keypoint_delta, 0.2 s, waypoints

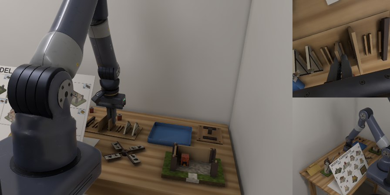R -117 442 1001, 5 98 17, -97 0 26, 5. Base. Camera 1305, 2 32 95, 100 -6 0

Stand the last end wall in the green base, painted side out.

R500491500495500501505499498 B500500500
